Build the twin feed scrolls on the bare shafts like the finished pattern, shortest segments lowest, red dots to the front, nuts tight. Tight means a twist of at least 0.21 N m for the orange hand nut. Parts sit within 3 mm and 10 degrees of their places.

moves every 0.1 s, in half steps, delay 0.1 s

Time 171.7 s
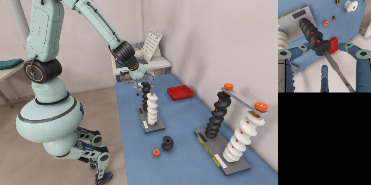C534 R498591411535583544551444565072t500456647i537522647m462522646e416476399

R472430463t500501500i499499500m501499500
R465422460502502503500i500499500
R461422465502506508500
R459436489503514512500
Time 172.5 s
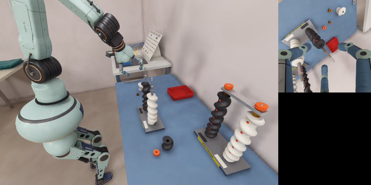C534 R483571414530587539572453551070t500457647i538521647m463521646e393467403

R497550606501530522500
R500556607501530522500
R504560606502532520500
R507564603502532520500
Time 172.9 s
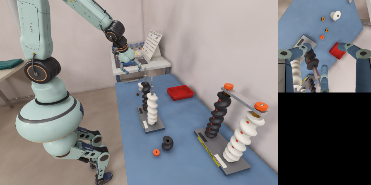C534 R483583437524591534588465531070t500457647i538521647m463521646e401470408

R507566603502532520500
R508570602501532518500
R512572600500532516500
R514576599500534516500
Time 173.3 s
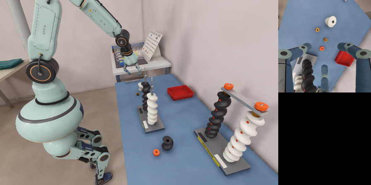C534 R485598459518594529597479509070t500457647i538521647m463521646e415478419

R515578593498534517500
R516582590498534517500
R517586585498534517500
R518590575499534514500
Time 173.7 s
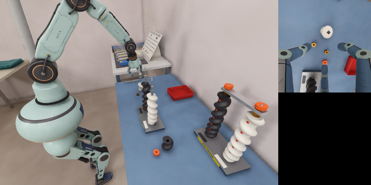C534 R488616479512597523598492484070t500457647i538521647m463521646e428492433

R520588565498530513500
R517574548499524510500
R513556530500518507500
R507532512499510503500
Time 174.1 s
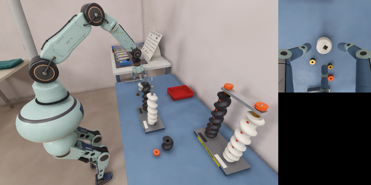C534 R491632489507598520594500466070t500457647i538521647m463521646e436508443

hold
hold
hold
R504512500500496500500
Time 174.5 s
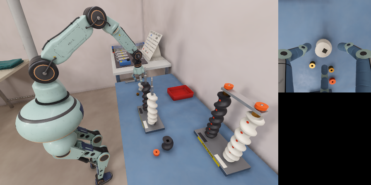C534 R491633490508598519593500464070t500457647i538521647m463521646e436509443

R509524499500492500500
R508534498
R503538498500496500500
R502540499
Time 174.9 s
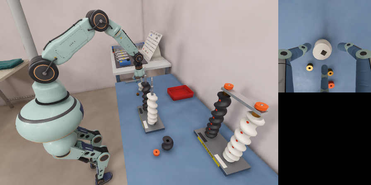C534 R492640489506598519595500468070t500457647i538521647m463521646e439514444

R502538499t500505500i495498500m504498500
R502530499
R499524498t500505500i495498500m504498500
R500514500t500505500i495497500m504498500
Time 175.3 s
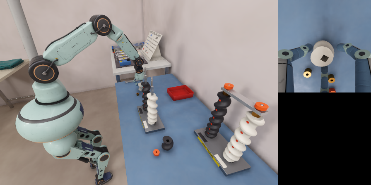C534 R493647489507598519595500469062t500461647i533520647m466520646e441519446

Rt500505500i495497500m504498500
Rt500505500i495497500m504498500
Rt500505500i495497500m504498500
Rt500505500i495497500m504498500
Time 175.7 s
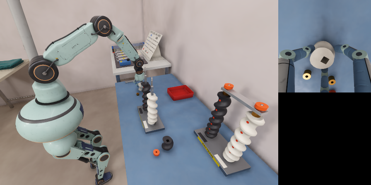C534 R493648489507598520595500469051t500467647i528516647m470517646e441519446

Rt500505500i495497500m504498500
Rt500505500i495497500m504498500
Rt500505500i495497500m501499500
Rt500502499i496498498m503498499
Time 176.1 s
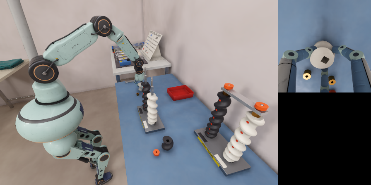C534 R493648489507598520595500469043t500472647i524514647m473516647e441519446

R500502500t500506498i491495496m509495497
Rt500507497i489494495m511493496
Ri489494495m511493496
Rt500507498i488493495m512493496
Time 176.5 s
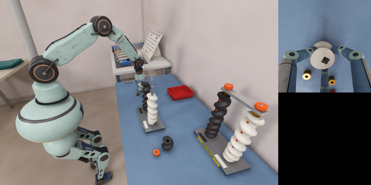C534 R493648489507598520595500469039t500474646i523513646m474515646e441519446

Rt500508497i486493494m513493495
R500498500i486492494m514492495
R500488500
R502472499i486493494
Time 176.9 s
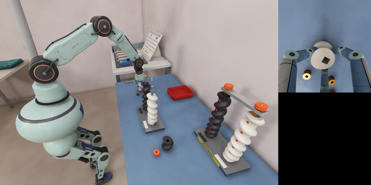C534 R493647489507598520595500469038t500475646i522512646m474515646e441519446

R504448495498498501500
R507426489497496502500
R511408480494492501500
R517398469489488502500
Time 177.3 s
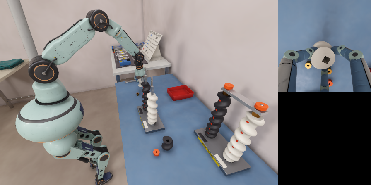C534 R494632487506598518596500472038t500475646i522512646m474515646e437509442

R521394457488488503500
R523394447490488503500i486495494m514493494
R523396436490488503500
R523402429489486502500
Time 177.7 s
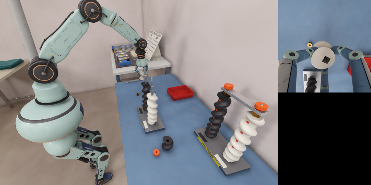C534 R498609475503599511598500481038t500475646i522512646m474515646e433498434

R523406424491486501500
R522408420492486502500
R523412417494488501500
R523416412494488501500
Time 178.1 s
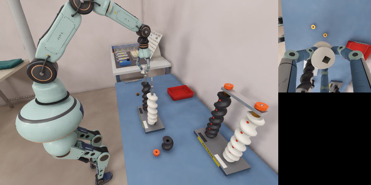C534 R503590458501600506600499491038t500475646i522512646m474515646e428489425

R524418410497486502500
R524420407498486501500
R522424404500488500500i486496495
R521428402503488501500
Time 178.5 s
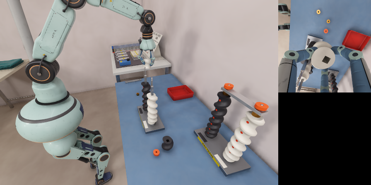C534 R508572438501600505600499501038t500475646i522513646m474515646e425484415

R521434402503486501500
R522436399504486500500
R521440397507488500500
R521446393507488500500
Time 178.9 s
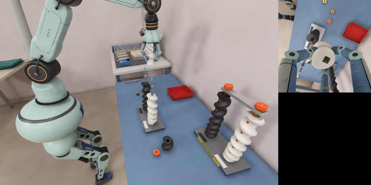C534 R512558416500599510599499511038t500475646i522513646m474515646e425482406

R522458387509486499500
R519472387509486499500
R515494394510488501500i485496494m515494495
R510516406512490500500
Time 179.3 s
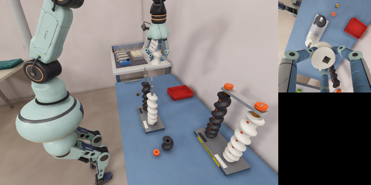C534 R516552392499598517598497521038t500475646i522513646m474515646e430485396

R507530429509492499500
R502532452506494499500
R500520479502496499500
R500508496500498500500
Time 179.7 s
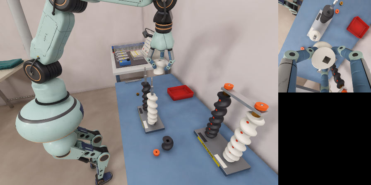C534 R517558381499597523597495526038t500475645i522513646m474515646e433488390

hold
hold
R491500501502500499500
R478504501504500500500
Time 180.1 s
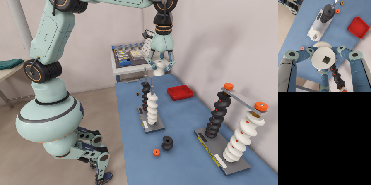C534 R516558381499597523596495526038t500475645i522513646m474515646e432488390

R467506503508500498500t500506498
R464510502508500498500
R470512504507498500500
R480514502506498499500
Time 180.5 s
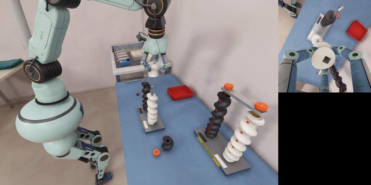C534 R509560382500596528596492526038t500475646i522513646m474515646e427483390

R491520501
R497524499
R500532500
R500540500
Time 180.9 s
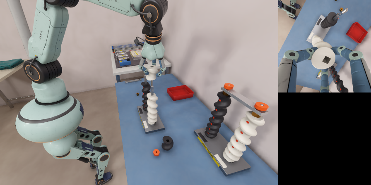C534 R508566382501595530596491526038t500475646i522513646m474515646e427483390

R498544501
R500542500
R500540500
R500538500
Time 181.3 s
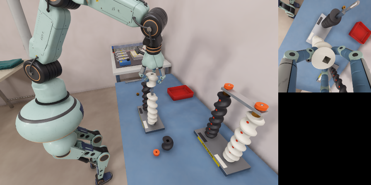C534 R508575382500595530596492526038t500475646i522513646m474515646e429485389

R499542498
R500544500m517494494
R500542500
R500536500
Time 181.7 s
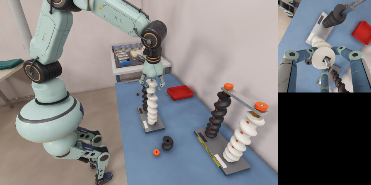C534 R508584382500595530596492526038t500475646i522513646m475515646e432488389

R502526499
R502514499
R500506500
hold
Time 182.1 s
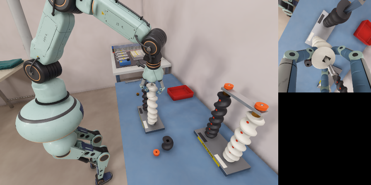C534 R508588382500595530596491526038t500475646i522513646m475515646e433489388

Rt500505498m515494494
hold
R500500500t500504499i489497496m512496496
Rt500502500i496499499m504499499
Rt500499500i501501500m499501500
Rt500497500i503502500m497502500
Rt500495500i504503500m496502500
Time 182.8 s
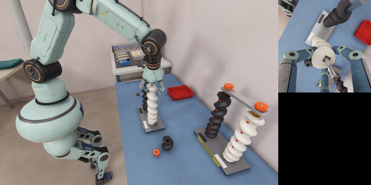C534 R508589382500595530596491526042t500473646i524514647m473516646e433489388

Rt500483500i515509500m486508500
Ri514507500m488507500
Rm493504500
Rt500496500
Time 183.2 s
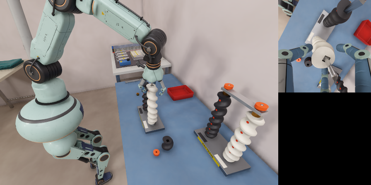C534 R508589382500596530596491526071t500457646i537521647m461523646e433489388

Ri501501500
hold
hold
R497498499
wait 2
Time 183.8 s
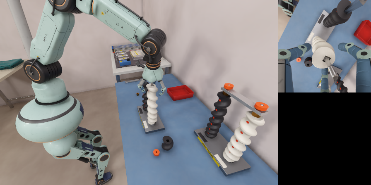C534 R507588382500595530596491526072t500456646i538522647m462523646e433489388

hold
R502486499
R502470499
R502452496499504503500
